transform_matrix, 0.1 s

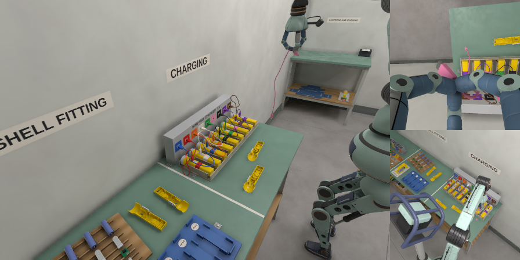R 421 84 466, -7 -11 -99, 55 82 -13, 0, tips 0 -6 131, 8 4 133, -8 4 133. Base. Camera 192 1162 679, 52 -67 -53, -81 -59 -4
matrix: -0.832 0.549 -0.073 0.421 0.554 0.825 -0.113 0.084 -0.002 -0.135 -0.991 0.466; gripper: 0.000; thumb: 0.000 -0.006 0.131; index: 0.008 0.004 0.133; middle: -0.008 0.004 0.133
base: 0.000 0.000 0.000

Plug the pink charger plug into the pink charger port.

matrix: -0.955 0.293 -0.036 0.420 0.295 0.945 -0.141 0.082 -0.007 -0.146 -0.989 0.464; thumb: 0.000 0.002 0.125; index: -0.007 -0.004 0.121; middle: 0.006 -0.003 0.122
